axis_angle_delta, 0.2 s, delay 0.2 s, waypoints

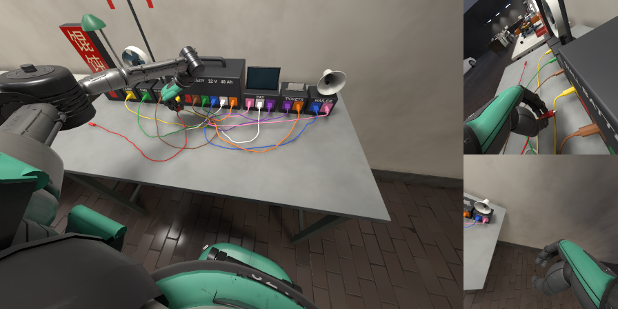R 394 -385 415, 1 1 -100, 96 -27 0, 24, tips 15 27 124, 24 66 125, 6 66 125, -10 40 66, -21 39 59. L 554 450 63, 10 9 -99, 35 -94 -5, 6, tips 15 -35 125, 24 -57 125, 6 -55 126, -10 -43 56, -22 -42 51. Base. Head 21 46. Camera 134 29 452, 54 25 -80, 36 -93 -5

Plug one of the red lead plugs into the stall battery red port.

right position: 0.0 0.0 0.0; rotation: 0.40 0.59 -0.70 0.2; gripper: 2.4; thumb: 0.0 0.0 0.0; index: 0.0 0.0 0.0; middle: 0.0 0.0 0.0; ring: 0.0 0.0 0.0; little: 0.0 0.0 0.0
left position: 3.9 0.6 -0.2; rotation: 0.19 -0.28 0.94 0.5; gripper: 0.0; thumb: 0.2 -2.0 -0.8; index: -0.1 0.8 -0.3; middle: 0.0 0.9 -0.4; ring: 0.0 0.0 0.0; little: 0.1 0.1 0.1
base: 0.0 0.0 0.1
head: -0.1 0.0
